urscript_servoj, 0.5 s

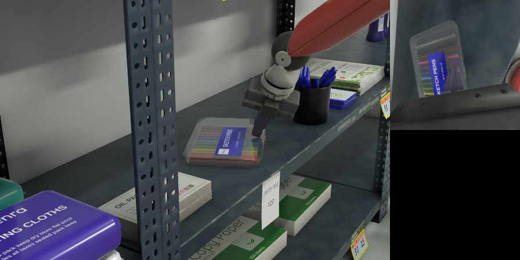R joints 69 11 -27 116 -11 28 68, -11 -500 38, -21 -43 -88, -46 84 -29, 0. Torso joints 106. Camera 1027 53 469, -77 -54 -34, -56 83 -2
servoj([1.2081, 0.1977, -0.4725, 2.0254, -0.1872, 0.4838, 1.1927])
rq_move(255)
set_torso([0.106])

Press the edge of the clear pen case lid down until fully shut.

servoj([1.1446, 0.0353, -0.5009, 2.0843, -0.3074, 0.5918, 1.2731])
rq_move(127)
